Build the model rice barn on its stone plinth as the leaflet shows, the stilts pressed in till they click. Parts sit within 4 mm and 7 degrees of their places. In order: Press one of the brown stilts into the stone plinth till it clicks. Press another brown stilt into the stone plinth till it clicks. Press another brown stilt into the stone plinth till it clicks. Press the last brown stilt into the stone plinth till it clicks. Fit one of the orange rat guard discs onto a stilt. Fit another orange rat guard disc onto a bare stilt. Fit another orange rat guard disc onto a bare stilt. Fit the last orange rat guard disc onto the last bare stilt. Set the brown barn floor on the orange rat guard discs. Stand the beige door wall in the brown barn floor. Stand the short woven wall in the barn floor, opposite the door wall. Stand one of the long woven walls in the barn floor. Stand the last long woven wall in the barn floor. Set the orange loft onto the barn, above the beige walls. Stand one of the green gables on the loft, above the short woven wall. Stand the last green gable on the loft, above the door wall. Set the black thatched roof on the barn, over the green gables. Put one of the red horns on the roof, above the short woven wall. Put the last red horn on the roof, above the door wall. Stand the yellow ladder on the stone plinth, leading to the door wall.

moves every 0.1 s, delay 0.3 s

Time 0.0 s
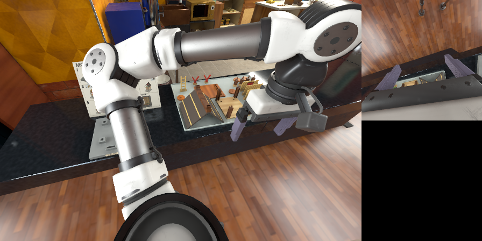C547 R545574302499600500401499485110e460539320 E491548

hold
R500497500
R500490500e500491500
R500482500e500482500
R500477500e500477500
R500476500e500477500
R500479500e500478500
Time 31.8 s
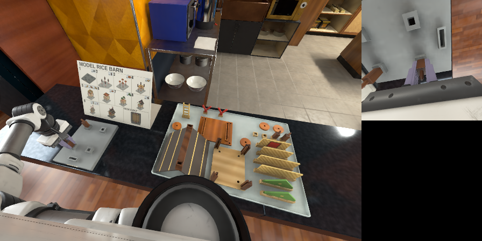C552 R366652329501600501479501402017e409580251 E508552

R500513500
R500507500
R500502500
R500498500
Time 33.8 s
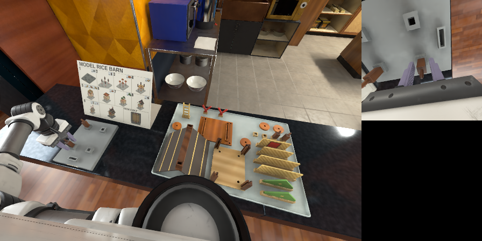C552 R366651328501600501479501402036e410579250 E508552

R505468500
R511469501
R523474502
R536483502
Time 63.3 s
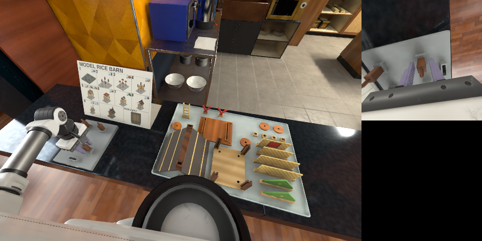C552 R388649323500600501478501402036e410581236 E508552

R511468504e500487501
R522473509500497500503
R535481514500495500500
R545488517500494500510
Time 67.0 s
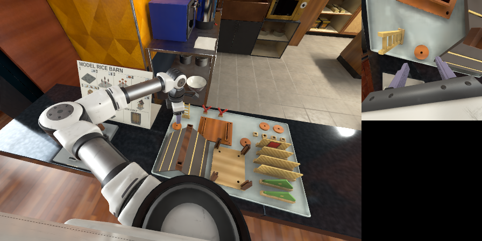C552 R492643362499600499525499403066e427574301 E508552

R500524500
R500518500
R499512500e501511500
R500507500e500508499
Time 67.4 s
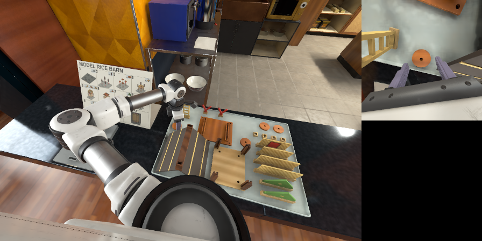C552 R492656362500600500525500403066e428580302 E508552

hold
hold
R500500499500500500479
hold
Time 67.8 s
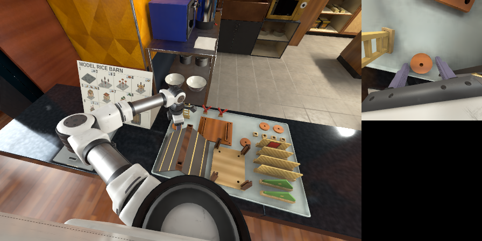C552 R492661362500600500525500403066e428583302 E508552

R500500500
hold
hold
hold
hold
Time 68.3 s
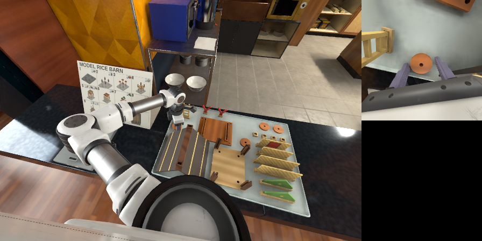C552 R492661362500600500525500403050e428583302 E508552

R500500500500500500495
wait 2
R500489500
R500477500
R500469500
R501466500
R500465500
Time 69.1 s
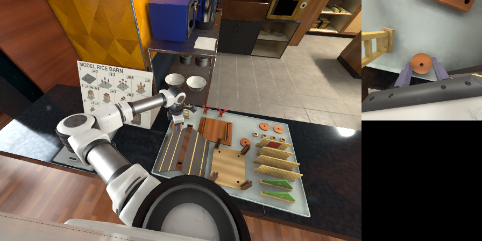C552 R492658362500600500525500403049e428581301 E508552

R500466500
R500466500
R500466501
R500465500
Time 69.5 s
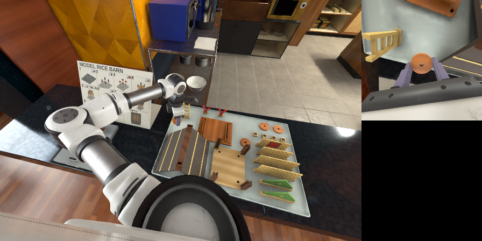C552 R492643362500600500525500403049e427573300 E508552

R498465500
R488466500500501500500
R476467500500503500500
R463469499500504500500
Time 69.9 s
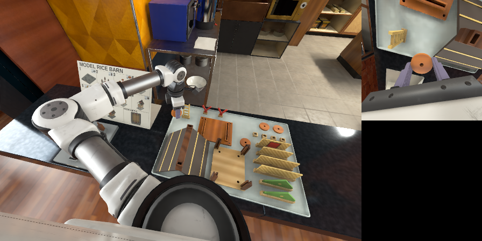C552 R492629362500600500525500403049e427565299 E508552

R455472498500505500500e486494474
R450476498500506500500
R448479498500506500500
R446486498500506500500
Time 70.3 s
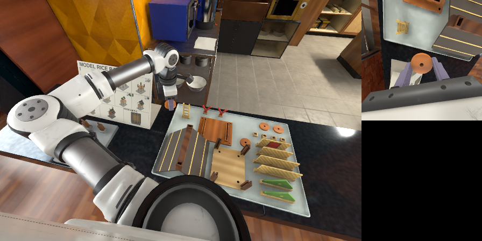C552 R480615362500600500521500402049e422560290 E508552

R445495498500506501500
R444503498499506501500
R444508498499506501500
R445512498500506500500
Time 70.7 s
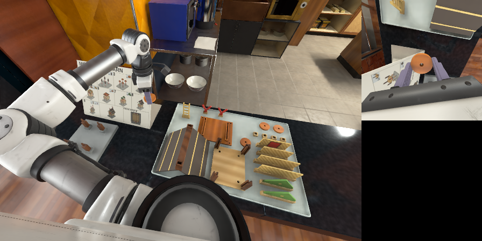C552 R457606361500600501511501401049e417559279 E508552

R446515498501506500500
R446516498500506501500
R446515498500506501500
R446515498500506501500
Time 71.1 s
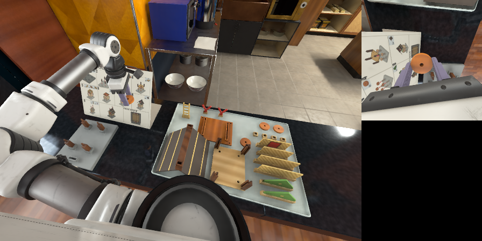C552 R434610360501600500502500400049e414563272 E508552

R446515498500506501500
R446515498500506501500
R446514498500506500500
R446515498500507500500
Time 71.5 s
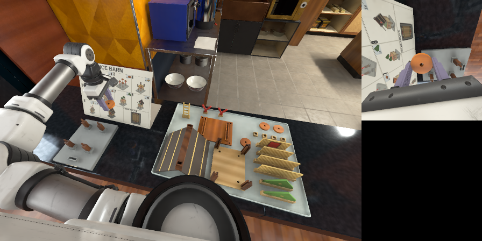C552 R410617359500600500494500400049e413567269 E508552

R448516498500506501500
R454518498501505501500
R462520499501505501500
R475522500500503501500
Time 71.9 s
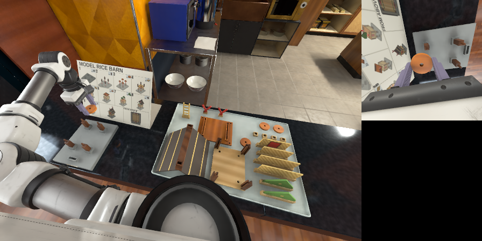C552 R387623358501600500484500401049e413570273 E508552

R489521501
R497513501
hold
hold
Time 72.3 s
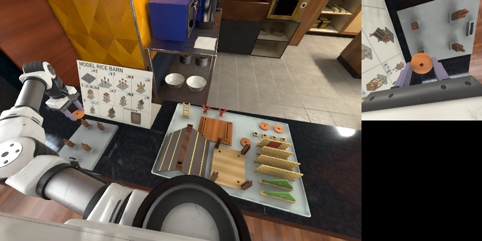C552 R373632357500600500479500402049e415575277 E508552

R501505501
R501509501
R501511501
R500510500
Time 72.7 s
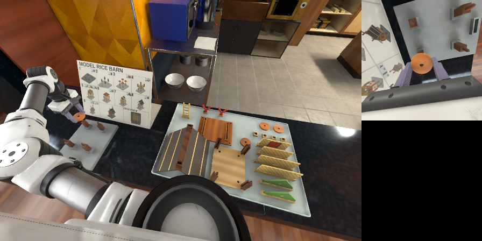C552 R373635357500600501479501402049e415576277 E508552

R500510500
R500510500
R500511500
R501510500500501499500
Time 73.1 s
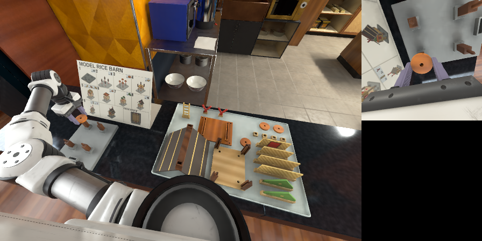C552 R373640357500600501479500402049e415578278 E508552

R501506500
hold
hold
R501501500500500500518
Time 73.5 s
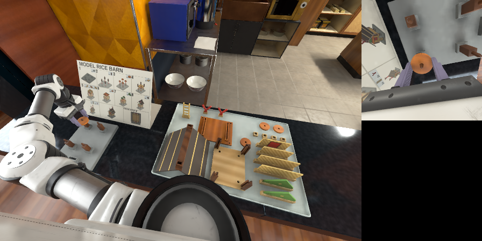C552 R373643357501600501478501402048e415580278 E508552

hold
hold
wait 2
R499500500
R500494500
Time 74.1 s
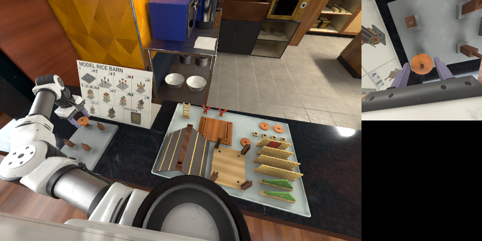C552 R373643357500600500478501402066e415580278 E508552

R501483500
R505473500500499500500
R514470499500498500500
R527475497500496500500
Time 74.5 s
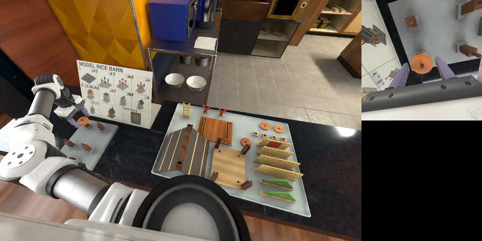C552 R373640357500600501478501402066e415578277 E508552

R541484495500494500500
R551490495500494500500e494497476
R555492495500493499500e495501482
R556493495500493499500e497499486
